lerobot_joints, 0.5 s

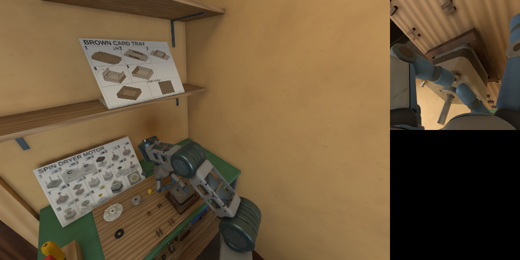R joints 38 -72 43 71 44 91 47, 513 58 102, -34 -22 -91, 55 -83 -1, 12, tips 0 -15 127, 108 0 150, 0 16 128, -112 0 148. Torso joints 584. Base. Camera 23 128 732, 80 -33 -50, -38 -93 0
{"j1.pos": 37.8, "j2.pos": -72.0, "j3.pos": 42.7, "j4.pos": 70.8, "j5.pos": 43.5, "j6.pos": 90.7, "j7.pos": 46.9, "grip.pos": 7, "thumb_x.pos": 0.0, "thumb_y.pos": -15.0, "thumb_z.pos": 127.3, "index_x.pos": 108.4, "index_y.pos": 0.0, "index_z.pos": 150.1, "middle_x.pos": 0.0, "middle_y.pos": 15.7, "middle_z.pos": 128.0, "ring_x.pos": -112.0, "ring_y.pos": 0.0, "ring_z.pos": 147.7, "t1.pos": 584.3, "forward.pos": 0.0, "left.pos": 0.0, "turn_left.pos": 0.0}

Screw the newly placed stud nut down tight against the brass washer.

{"j1.pos": 26.2, "j2.pos": -72.5, "j3.pos": 22.5, "j4.pos": 104.0, "j5.pos": 43.1, "j6.pos": 60.9, "j7.pos": -2.0, "grip.pos": 8, "thumb_x.pos": 0.0, "thumb_y.pos": -14.9, "thumb_z.pos": 127.3, "index_x.pos": 123.4, "index_y.pos": 0.0, "index_z.pos": 138.5, "middle_x.pos": 0.0, "middle_y.pos": 15.9, "middle_z.pos": 127.9, "ring_x.pos": -123.4, "ring_y.pos": 0.0, "ring_z.pos": 138.2, "t1.pos": 581.5, "forward.pos": 0.0, "left.pos": 0.0, "turn_left.pos": 0.0}
